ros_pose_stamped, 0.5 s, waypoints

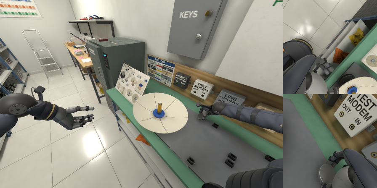R 444 -606 895, 0 0 -100, 78 -63 0, 46, tips 15 16 124, 24 77 125, 6 77 125, -10 40 62, -21 39 56. L 498 118 1117, 22 -93 -29, -5 -31 95, 41, tips 15 -19 125, 23 -75 126, 7 -75 125, -10 -40 66, -21 -39 60. Base. Camera 133 -26 1469, 76 -24 -61, -30 -95 0
right_pose: {position: {x: 0.4436, y: -0.6065, z: 0.8945}, orientation: {x: -0.903, y: -0.430, z: 0.000, w: 0.002}}
right_gripper: {position: 0.0458}
right_thumb: {thumb_x: 0.0149, thumb_y: 0.0158, thumb_z: 0.1243}
right_index: {index_x: 0.0239, index_y: 0.0765, index_z: 0.1254}
right_middle: {middle_x: 0.0061, middle_y: 0.0766, middle_z: 0.1249}
right_ring: {ring_x: -0.0097, ring_y: 0.0402, ring_z: 0.0619}
right_little: {little_x: -0.0207, little_y: 0.0393, little_z: 0.0558}
left_pose: {position: {x: 0.4983, y: 0.1175, z: 1.1173}, orientation: {x: 0.802, y: 0.043, z: 0.105, w: 0.586}}
left_gripper: {position: 0.0414}
left_thumb: {thumb_x: 0.0151, thumb_y: -0.0185, thumb_z: 0.1247}
left_index: {index_x: 0.0234, index_y: -0.0746, index_z: 0.1257}
left_middle: {middle_x: 0.0065, middle_y: -0.0753, middle_z: 0.1254}
left_ring: {ring_x: -0.0098, ring_y: -0.0405, ring_z: 0.0662}
left_little: {little_x: -0.0214, little_y: -0.0389, little_z: 0.0598}
base: {forward: 0.0000, left: 0.0000, turn_left: 0.000}

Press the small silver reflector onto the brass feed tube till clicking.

right_pose: {position: {x: 0.4459, y: -0.5985, z: 0.9300}, orientation: {x: -0.899, y: -0.438, z: 0.001, w: 0.002}}
right_gripper: {position: 0.0308}
right_thumb: {thumb_x: 0.0161, thumb_y: 0.0357, thumb_z: 0.1202}
right_index: {index_x: 0.0227, index_y: 0.0651, index_z: 0.1233}
right_middle: {middle_x: 0.0061, middle_y: 0.0665, middle_z: 0.1228}
right_ring: {ring_x: -0.0096, ring_y: 0.0410, ring_z: 0.0568}
right_little: {little_x: -0.0210, little_y: 0.0404, little_z: 0.0522}
left_gripper: {position: 0.0413}
left_thumb: {thumb_x: 0.0151, thumb_y: -0.0184, thumb_z: 0.1247}
left_ring: {ring_x: -0.0099, ring_y: -0.0406, ring_z: 0.0660}
left_little: {little_x: -0.0207, little_y: -0.0389, little_z: 0.0592}
